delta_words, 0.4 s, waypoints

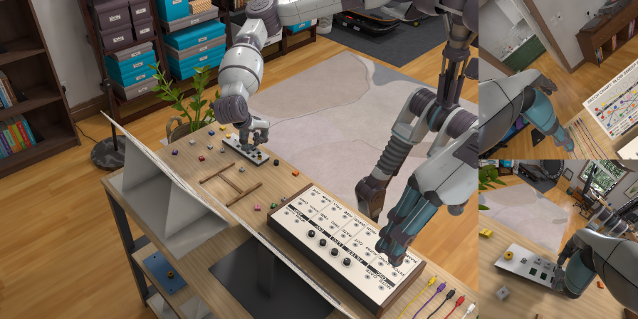R 46 906 1099, 0 100 0, 78 0 62, 2, tips 24 41 134, 27 71 136, 9 56 79. L 262 453 369, 0 100 0, 86 0 52, 119, tips 22 14 152, 30 -130 154, 6 -130 154. Base. Camera 936, -1 66 75, 100 1 0

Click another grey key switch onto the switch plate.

R left 1 down 6 tipaway 0 close 2t501506498i501494497m500500500 L right 0 B500500500
